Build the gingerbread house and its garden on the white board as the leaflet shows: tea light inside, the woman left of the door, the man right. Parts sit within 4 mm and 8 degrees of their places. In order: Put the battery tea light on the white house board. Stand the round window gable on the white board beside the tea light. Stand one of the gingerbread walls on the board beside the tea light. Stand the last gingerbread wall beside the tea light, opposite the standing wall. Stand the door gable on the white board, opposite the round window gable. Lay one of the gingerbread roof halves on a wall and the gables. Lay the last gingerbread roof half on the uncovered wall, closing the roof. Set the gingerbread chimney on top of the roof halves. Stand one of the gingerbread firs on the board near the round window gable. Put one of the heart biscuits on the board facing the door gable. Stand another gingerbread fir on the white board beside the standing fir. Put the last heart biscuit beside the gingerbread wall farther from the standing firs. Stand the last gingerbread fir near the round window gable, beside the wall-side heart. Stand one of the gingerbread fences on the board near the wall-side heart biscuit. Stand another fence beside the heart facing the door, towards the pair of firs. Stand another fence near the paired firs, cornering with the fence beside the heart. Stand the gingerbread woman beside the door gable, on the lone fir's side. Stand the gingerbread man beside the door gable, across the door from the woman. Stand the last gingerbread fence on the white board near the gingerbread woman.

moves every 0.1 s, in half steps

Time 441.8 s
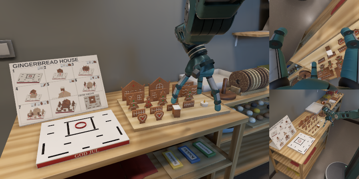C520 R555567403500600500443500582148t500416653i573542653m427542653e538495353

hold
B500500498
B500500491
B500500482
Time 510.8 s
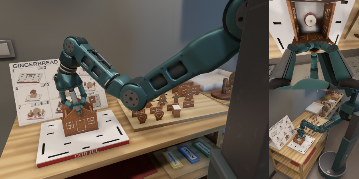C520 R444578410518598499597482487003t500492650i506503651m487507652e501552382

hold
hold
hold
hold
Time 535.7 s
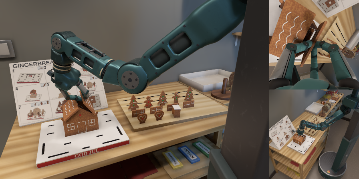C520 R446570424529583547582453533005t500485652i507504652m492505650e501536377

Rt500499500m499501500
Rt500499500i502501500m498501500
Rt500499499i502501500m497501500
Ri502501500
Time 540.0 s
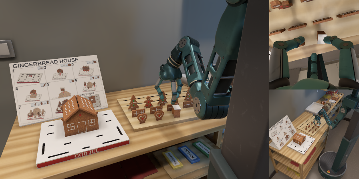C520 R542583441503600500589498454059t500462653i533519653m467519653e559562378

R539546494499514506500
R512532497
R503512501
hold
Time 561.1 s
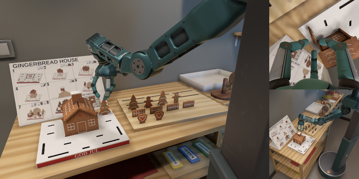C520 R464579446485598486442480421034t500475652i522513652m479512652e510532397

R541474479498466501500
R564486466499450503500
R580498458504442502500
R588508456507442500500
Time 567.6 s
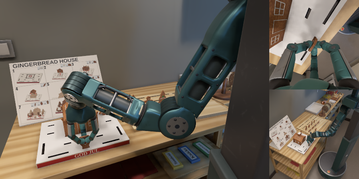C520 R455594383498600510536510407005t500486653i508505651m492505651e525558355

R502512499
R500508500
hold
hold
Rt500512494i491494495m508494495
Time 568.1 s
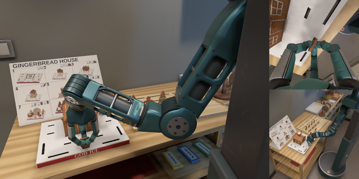C520 R455595383497600510536510407005t500486653i508505651m492505651e526558355

R500498500t500506498i496497498m504497498
Rt500499500i501500500m499500500
hold
Rt500499500i502501500m498501500
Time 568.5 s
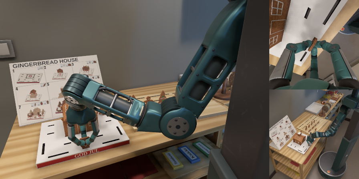C520 R455595383497600510536510407009t500484654i510505651m490506651e526558355

Rt500499500i502501500m498501500
Rt500497499i504502500m496502500
Rt500499499m497502501
R500484500t500497499i505503501m494503501
R500462500t500492499i509505501m490506501
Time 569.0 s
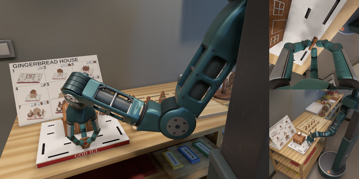C520 R455593383497600510536510407018t500481653i514508652m486508652e525558355

R510446501495510508500t500491500i510506501m490506501
R524442504484526520500
R535456506474542531500t500497500
R541476509468554539500i502501500
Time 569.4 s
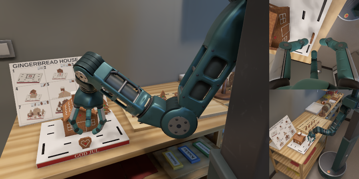C520 R460582384481598498513501401037t500473653i523513653m477513653e527559357

R531486516465564546500
R510482527462570548500
R494476542462572548500
R485472555462574548500
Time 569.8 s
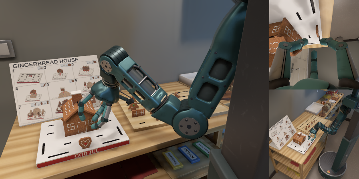C520 R460578391445583492467469411038t500472653i523513653m477513653e536562360

R487468565463576547500
R493466575462578545500
R501466584461578544500
R509464592463578542500
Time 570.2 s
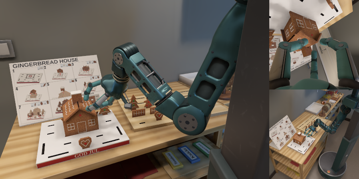C520 R458570408421560511443433453038t500472653i523513653m477513653e539562364

R519468597463580542500
R530472599462580541500
R544476600461582539500
R556480599460582537500
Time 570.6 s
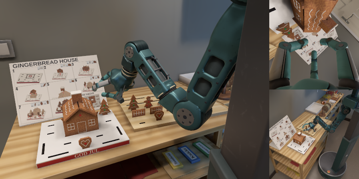C520 R465563430422544544455411509038t500472653i523513653m477513653e541562369

R565488594459580536500
R574494590458580534500
R583500582456582535500
R588506575455582533500
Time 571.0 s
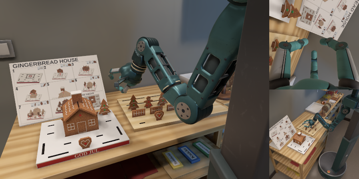C520 R482563450446546570497416554038t500472653i523513653m477513653e543561375

R592512562454580532500
R595516553453580530500
R597520540451578531500
R596524531448578530500
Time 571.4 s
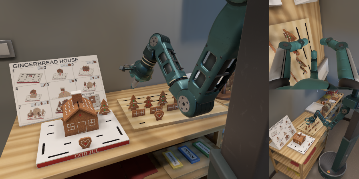C520 R503567461477565573550444566038t500472653i523513653m477513653e546559381

R592524522447576529500
R587522514446576530500
R580520506446574530500
R573516503443572529500
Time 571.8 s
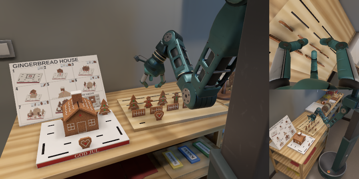C520 R522572463495588548589483541038t500472653i523513653m477513653e551557389

R564510507440570529500
R554502518440568529500
R545502530443562527500
R537506540447554524500
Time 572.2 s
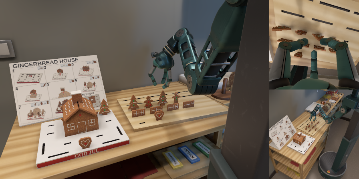C520 R533574467490599509599510496038t500472653i523513653m477513653e558550401

R527518535460540519500
R516532521478524509500
R506532506490512504500
hold
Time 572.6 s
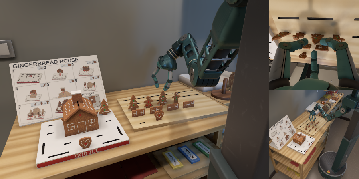C520 R535579471483598494596515477038t500472653i523513653m477513653e561545407

hold
R500500500
Rt500501500i499500500m501500500
R501512502t500505500i496497500m505497500
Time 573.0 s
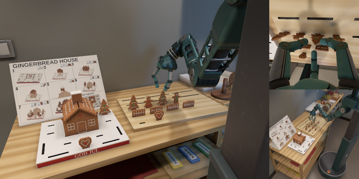C520 R535579471484599495596515477037t500473653i523513653m477513653e561545407

R500530500
R500544500t500505500i495497500m505497500
R500548500t500505500i495497500m505497500
R498546501t500505500i495497500m505497500
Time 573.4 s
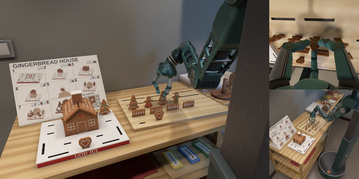C520 R535588471484599495596515477023t500480653i517510653m483510653e561547405

R500542500t500505500i495497500m505497500
R500530500t500505500i495497500m505497500
Rt500505500i495497500m505497500
R499502498t500505500i495497500m505497500
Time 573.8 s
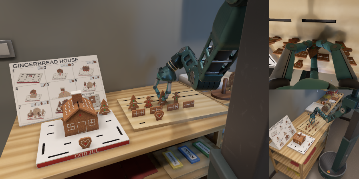C520 R535593471484599495596515477012t500486653i512507653m488507653e561547404

Rt500505499i499500499m501500499
Rt500506500i500500499
Rt500502499i498499499m503498498
Rt500504498i492495497m510494496
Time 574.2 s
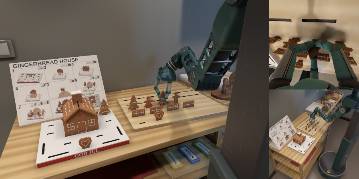C520 R535594471484599495596515477009t500489653i511507653m487507653e561548404

Rt500507495i487493493m516491492
Rt500510494i485492491m518490490
hold
Rt500508496i488494494
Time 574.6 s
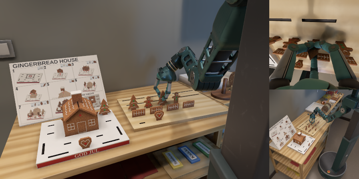C520 R535594470484599495596515477005t500491651i508504651m488507653e561548404

hold
Ri489495493
R500484500i489495493
R500462500i489495493m517490490
R493436497i489495493
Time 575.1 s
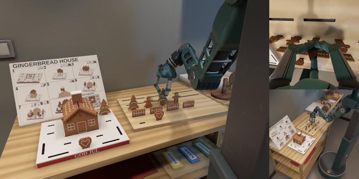C520 R535588471484599495596515477004t500491651i507504651m488507653e561547404

R485416491498498501500t500508496i488493493
R461420473497498499500
R432444446496498498500
R414476424495498496500
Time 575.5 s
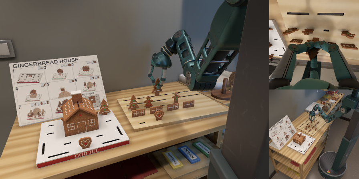C520 R525574462485599494597514479004t500491651i507504651m488507653e557548404

R407496417495496496500
R405506421494496499500
R399508427494498499500
R394506437496498500500
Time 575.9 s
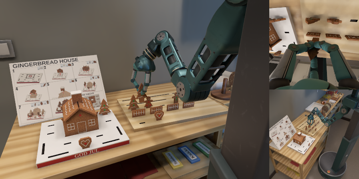C520 R504575445487599490597511480004t500491651i507504651m488507653e548553394

R388504450496496500500
R383506458
R380508465498496501500
R391520467499496503500
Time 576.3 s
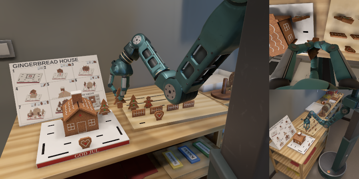C520 R479576436488598488598510483004t500491651i507504651m488507653e537552391

R410536470499496503500
R441546478499498503500
R475540490
R496530498
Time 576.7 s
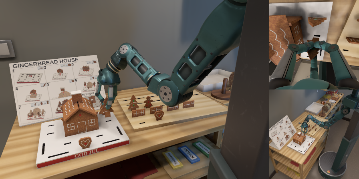C520 R469585431487598487598511484004t500491651i507504651m488507653e532552388

R501518502
R501508502
hold
hold
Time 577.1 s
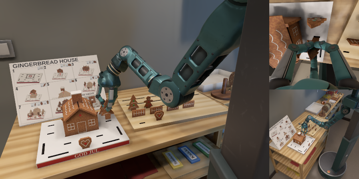C520 R469587432486598487598511484004t500491651i507504651m488507653e532553387

R500500500
R500504500
R501508502499496498500
R501510502
